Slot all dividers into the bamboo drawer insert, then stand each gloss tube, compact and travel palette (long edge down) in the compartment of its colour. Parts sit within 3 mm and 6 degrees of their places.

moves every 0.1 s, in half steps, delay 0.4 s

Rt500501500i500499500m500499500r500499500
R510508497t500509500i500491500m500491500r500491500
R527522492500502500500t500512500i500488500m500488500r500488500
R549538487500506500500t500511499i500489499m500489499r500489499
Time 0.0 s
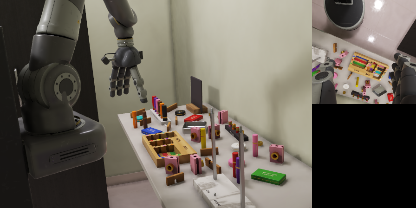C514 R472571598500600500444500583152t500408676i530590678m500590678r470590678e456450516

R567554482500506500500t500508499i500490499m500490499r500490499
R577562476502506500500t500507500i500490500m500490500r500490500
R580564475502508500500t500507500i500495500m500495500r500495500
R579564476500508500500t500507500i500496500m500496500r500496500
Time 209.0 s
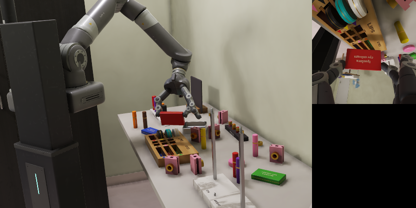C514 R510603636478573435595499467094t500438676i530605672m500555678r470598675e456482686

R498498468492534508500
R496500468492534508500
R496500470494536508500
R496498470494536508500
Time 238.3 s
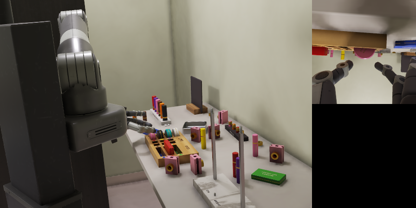C514 R484621653591537520478501598054t500460676i530622659m500537678r470624657e425505606

R561486477494504538500t500505499i500502498m500493498r500498502
R563488478494504538500t500502500i500506495m500501501r500501498
R563490478496506538500t500502500i500504496m500497500r500500499
R563490480496506536500t500506499i500501499m500491498r500498501
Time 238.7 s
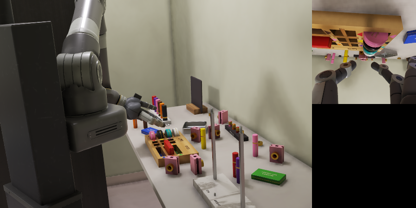C514 R495616649581556516480501598040t500467676i530621660m500530678r470624657e444486599

R563488480496504536500t500501500i500503497m500498500r500504497
R563488478498504538500t500500501i500503497m500503501r500503497
R563490478498504538500t500498501i500505496r500503497e586488439
R563490478498504538500r500505496e579498444
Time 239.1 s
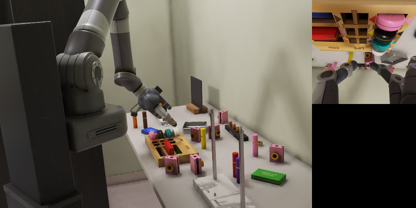C514 R510614643560579510484500599032t500470675i530621660m500526677r470620661e464474588

R563490480498506538500r500509492e579508446
R563492480498506538500i500504496e583520449
R563494478498504538500r500505496e589532447
R557500477500504536500i500503497r500502498
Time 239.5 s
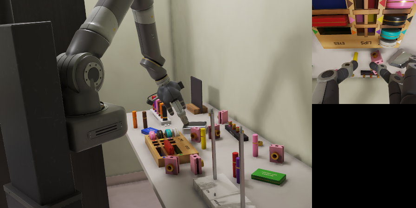C514 R523612638536593507487498599032t500471676i530620661m500526678r470617664e483470575

R541516484501504526500i500504496
R521530491499502516500i500503497
R504524498
hold
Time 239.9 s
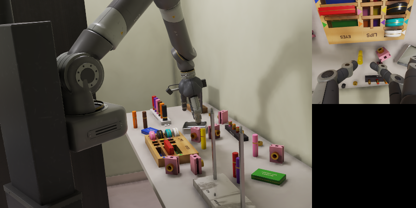C514 R536610633510599505491496600033t500471676i530621660m500527678r470625657e500474563

hold
Ri500503497
R500504500r500499500
R500514500
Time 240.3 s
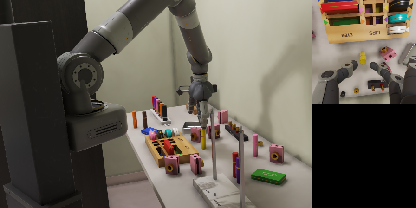C514 R540614632500600504493496600033t500471676i530621661m500527678r470625656e511481559

R500526500502502500500i500503497
R500530500r500501500
R500528498i500503497r500500501
R500516500i500503497r500500501
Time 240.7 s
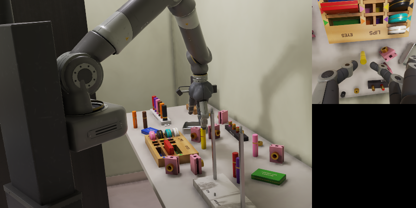C514 R540615632500600505493495600033t500471676i530619662m500527678r470624657e511481559

R500506500i500503497
hold
Rt500504500i500508493m500496500
Rt500512500i500509492m500488500r500501499
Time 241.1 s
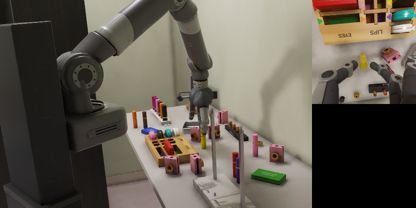C514 R540621632500600505494495600033t500471676i530618663m500527678r470626656e512485561

Rt500506500m500495500
Rt500504499i500505496m500495498r500500499
Rt500507498i500501499m500490497r500497502
Rt500510497i500496503m500485495r500493505
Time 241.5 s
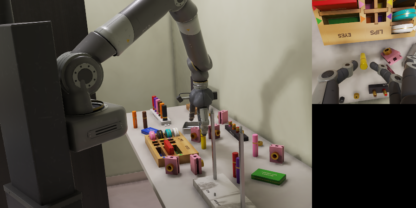C514 R540621632500600505494495600030t500472676i530617663m500525678r470624658e512485561

Ri500491507r500493506
Rt500509497r500495504
Ri500492506r500497502
Ri500492505m500487495r500497502
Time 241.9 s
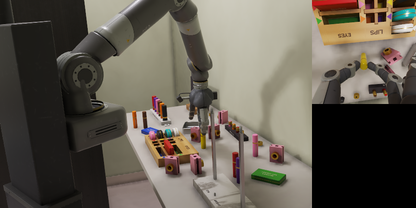C514 R540621632500600505494495600018t500478675i530621660m500519677r470620661e512485561

Ri500492505r500497502
R500496500i500493504r500497502
R498478500i500493504r500497502
R492458502
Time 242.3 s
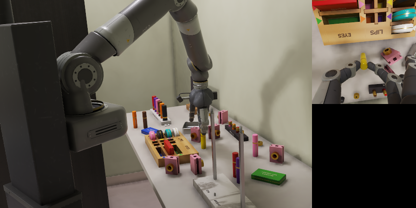C514 R540621632500600505494495600015t500479675i530613667m500518677r470611668e512485561

R470440504500502500500i500495503
R443436509498504500500
R419454517498506500500
R403478520500508500500
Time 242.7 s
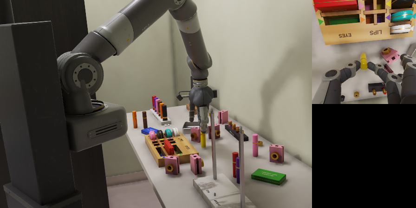C514 R540620632500600505494495600015t500479675i530604672m500518677r470608670e512484561

R399492520500508502500
R399494518498508502500
R399496518498508500500
R407502519500506500500
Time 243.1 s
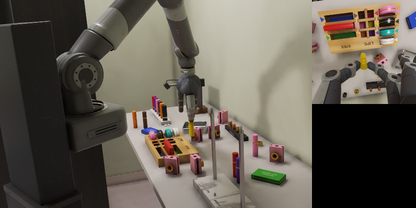C514 R526607635500600505498495600015t500479675i530599675m500518677r470607671e503474560

R437520510500504502500
R474532505
R494524502
hold
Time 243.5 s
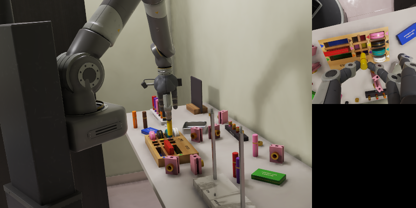C514 R503606639501600505504495600015t500479675i530599675m500518677r470607671e492468565

hold
hold
hold
hold
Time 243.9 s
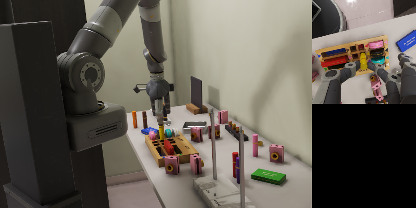C514 R497611640500600504505496600015t500479675i530599675m500518677r470607671e490470570

R502510498500500498500
R504520498
R502528500500500498500
R502532502
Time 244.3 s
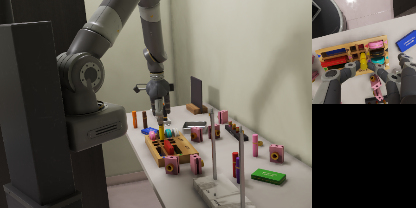C514 R497611640500600505505495600015t500479675i530599675m500518677r470607671e490470569

R500532500
R500526500
R500514498
Re504504498
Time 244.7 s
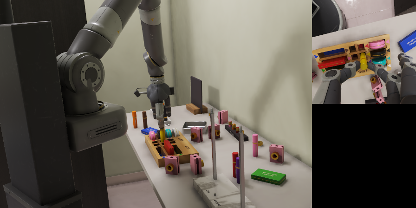C514 R498615640501600505505495600015t500479675i530599675m500518677r470607671e490472572

hold
hold
Rt500506498m500490497
Rt500502499m500497499
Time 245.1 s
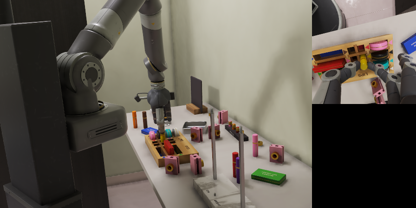C514 R498620640501600505505495600015t500479675i530599675m500518677r470607671e491475574

Rt500499500m500501500
Rt500498500m500502500
Rt500497500m500503500
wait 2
Rt500498500i500512493m500501500r500508494
Ri500515491m500501500r500510493
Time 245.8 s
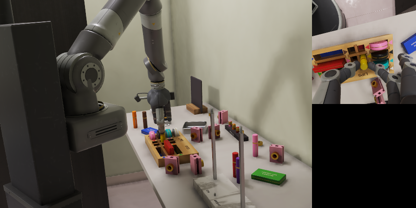C514 R498620640502600505505495600020t500477676i530599675m500520678r470607671e491475574

Ri500514491m500501500r500510492
Ri500511492m500501500r500510492
Ri500508493
Ri500509492r500506495
R500496500t500496500i500508493m500505500r500505496
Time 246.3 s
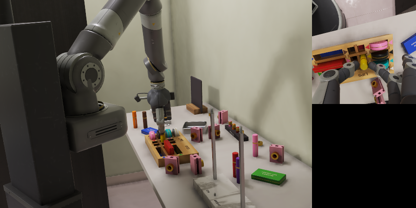C514 R498620640501600505505495600024t500475676i530610669m500522678r470614666e491475574

R500480500r500505496
R502462496500502500500t500496500r500505496
R518454473500510500500r500504496
R537458450500516500500
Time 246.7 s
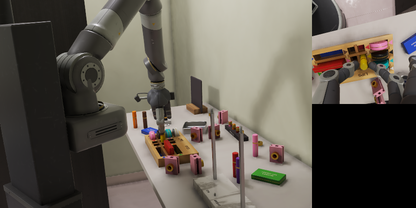C514 R498620640501600505505495600025t500475676i530620661m500523678r470619662e491475574

R554474431500522500500
R561492421500526500500
R561500419498526502500
R563500419498526502500
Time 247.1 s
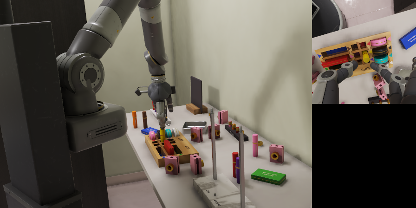C514 R500612636502600505510495599033t500471676i530624657m500528678r470623658e490470569

R565500418500528500500
R563500417500528500500
R561498419500526500500
R563498419500526500500e519492453
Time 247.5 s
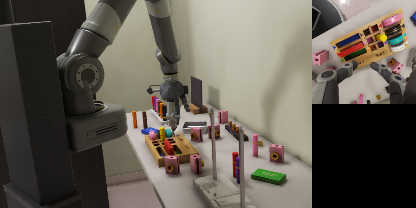C514 R514610619502600504529495596034t500470676i530625657m500528678r470624657e492464558

R563500417500526500500
R561500417500526500500
R561500419498526500500
R563498419498526500500
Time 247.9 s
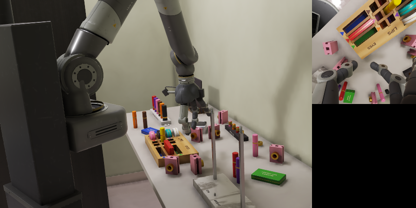C514 R528609600503600504549495587034t500470676i530625657m500528678r470624657e495461548

R563498417500528500500
R561500417500528500500
R561502419500526500500
R556506427500524500500
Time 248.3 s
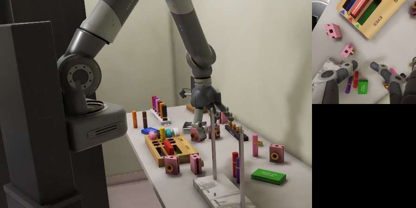C514 R542609582504600503565495575034t500470676i530625657m500528678r470624657e499460538

R539520450500516500500
R517530475500508500500
R506520494
R500506500
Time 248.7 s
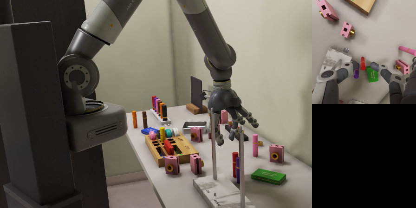C514 R555610564504600503580495560034t500470676i530625657m500528678r470624657e503461530

R500500500
hold
R500502500
R500514500
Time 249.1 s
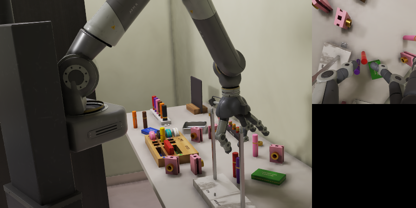C514 R559614559504600503583495555034t500470676i530625657m500528678r470624657e507464527

R502526502500500498500
R502532502
R500528502
R500516500
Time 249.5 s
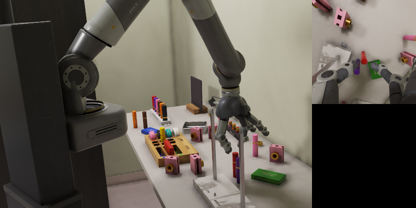C514 R559615559504600503583495555034t500470676i530625657m500528678r470624657e507464527

hold
R500500500
Rt500504500m500496500
Rt500511500m500489500
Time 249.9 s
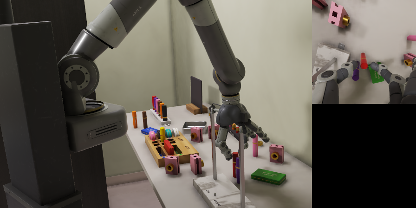C514 R560621559505600503583495555034t500470676i530625657m500528678r470624657e511468529

Rt500511500m500489500
Rt500501500m500498500
Rt500504499i500497503m500494498r500497503
Rt500507497i500493506m500489495r500493506
Rt500511497m500485495r500493506
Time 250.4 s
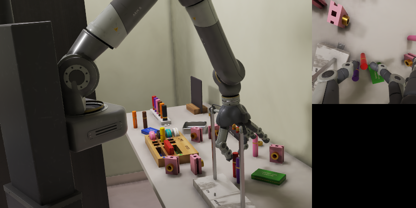C514 R560621559505600503583494555028t500473676i530625657m500524678r470624657e511469530

Ri500492506r500492506
Rt500509497i500492506r500492506
Ri500492506r500492506
Ri500492505r500492505
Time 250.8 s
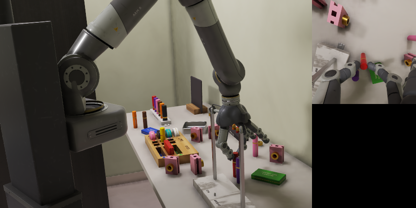C514 R560621559505600503583494555016t500478675i530623659m500518677r470622659e511468530

R500496500i500492505r500492505
R498480502500498500500i500492505r500492505
R491462510500496500500i500492505r500492505
R470456532500488500500i500492504r500492504
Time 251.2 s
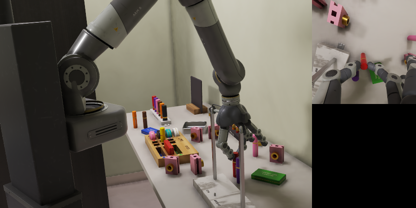C514 R560621559505600503583494555015t500480675i530613666m500518677r470613666e511468530

R447462559498480500500e463472514
R436470572498476500500e465476524
R432476576500476502500i500496502r500496502
R430478576500474502500
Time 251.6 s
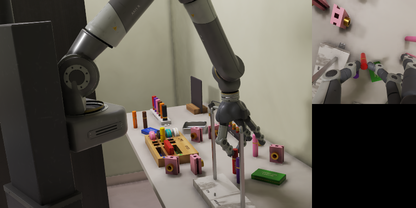C514 R559617560505600503582494556015t500480675i530604672m500518677r470603672e509466529

R432478576500474500500
R429478578500474502500
R431478578500474502500
R432478576500474502500
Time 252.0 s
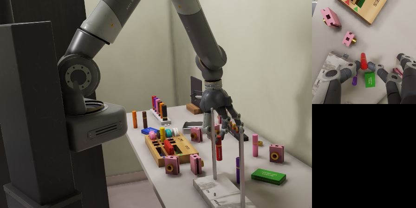C514 R546610575504600503571495570015t500480675i530597675m500518677r470597675e500460534

R432478576500476500500
R432478576500474500500
R432478576502474502500
R432478576502476502500
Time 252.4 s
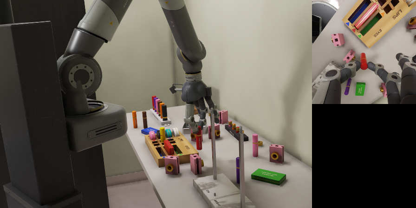C514 R530605592503600504556495583015t500480675i530595677m500518677r470595677e493457541

R432478574500474502500
R432480576500474500500
R434484576500474500500e492512534
R436500572500476502500e500520540
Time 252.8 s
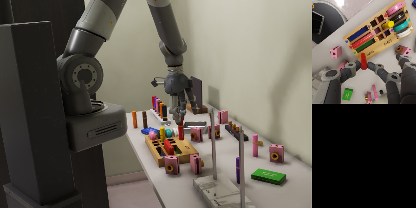C514 R514600609502600504538495592015t500480675i530595677m500518677r470595677e487456547

R442520565502478502500e503528548
R457546550502484500500e509534551
R472562530502490500500
R485560513
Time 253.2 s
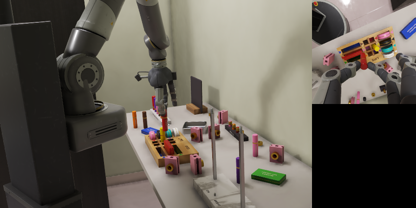C514 R501596624501600504521496598015t500480675i530595677m500518677r470595677e484457554

R496548504
R500526500
hold
hold
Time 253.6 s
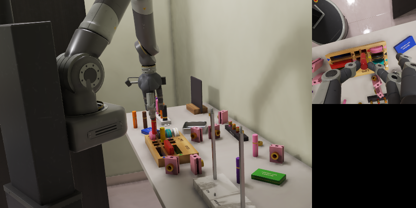C514 R489605637500600504506496600015t500480675i530595677m500518677r470595677e486465566

hold
hold
R502506500500498498500
R504516500500498496500
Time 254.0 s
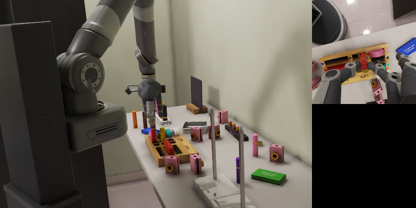C514 R488611638500600505506495600015t500480675i530595677m500518677r470594677e487468570

R502526500
R500532500
R500530498
R502524498
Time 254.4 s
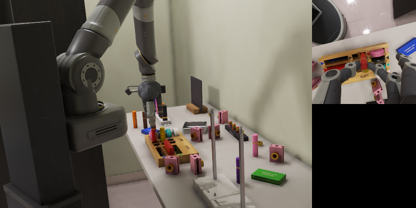C514 R489612638501600505505495600015t500480675i530595677m500518677r470594677e487468570

R500514498
hold
hold
Rt500506498m500490497
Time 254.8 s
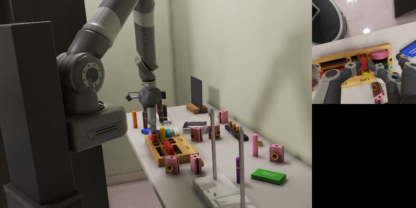C514 R489619638502600505505495600015t500480675i530595677m500518677r470594677e487471573

Rt500502499m500497499
Rt500499500m500501500
Rt500498500m500502500
Rt500497500m500503500
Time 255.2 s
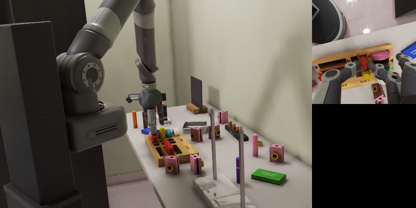C514 R489620638502600505505495600015t500480675i530595677m500518677r470594677e487472574

Rt500497500
hold
Rt500498500i500514493m500501500r500514493
Ri500517491m500501500r500517491
Ri500517490m500501500r500517490
Rt500499500i500513491m500501500r500514490
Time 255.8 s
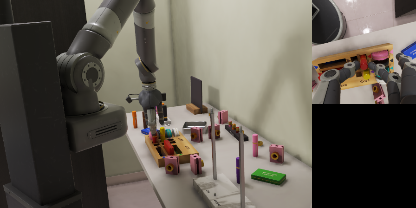C514 R489620638502600505505495600021t500477676i530595677m500521678r470594677e487472574

Ri500511492r500512491
Ri500511491r500511491
R500496500t500496500i500508493m500504500r500508494
R500478500
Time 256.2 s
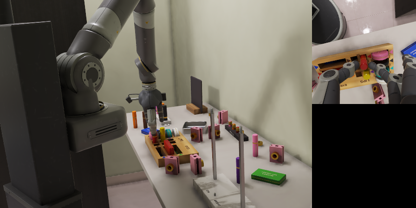C514 R489620638502600505505495600024t500475676i530610669m500523678r470609669e487472574

R502458498m500504500
R515436487500504500500t500498500
R532426472r500502498
R553446451498506502500r500502498
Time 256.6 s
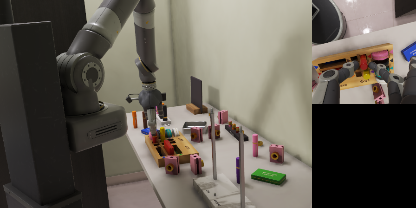C514 R489620638502600505505495600026t500474676i530622659m500524678r470623659e487472574

R572476436498510502500
R578496432500512502500
R578500430500510500500r500503497
R578500428498510500500
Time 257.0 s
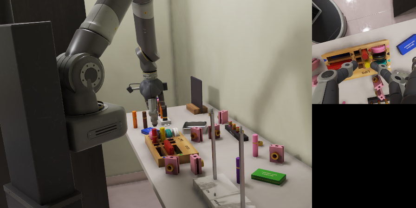C514 R492607635502600505506494600033t500471676i530624657m500527678r470623659e486464565

R578500430498510500500e529496454
R578500430500510500500
R578500428500512500500
R578498428500512500500
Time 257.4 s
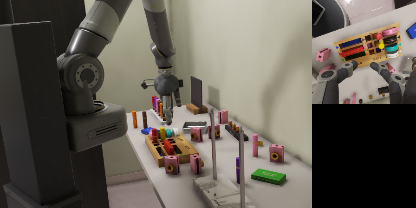C514 R509604620502600505514495599034t500471676i530624657m500527678r470622659e490460554

R576498430500510500500
R574500428498510500500
R570500424498510500500
R567500422500510500500
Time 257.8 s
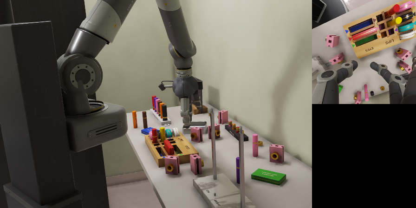C514 R526604604502600505523495597034t500471676i530624657m500528678r470623659e496460543

R563500417500510500500
R555500411500512500500
R547500409500512500500
R536500404500510500500
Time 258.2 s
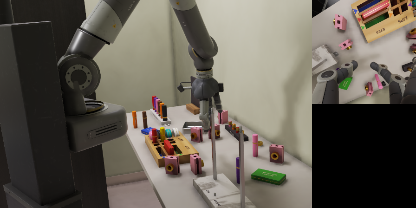C514 R543603588502600504530495595034t500471676i530624657m500528678r470623659e501460534

R526504401498508500500
R517524413498508500500
R512542433500506500500e522520467
R508550460500504500500e529524482
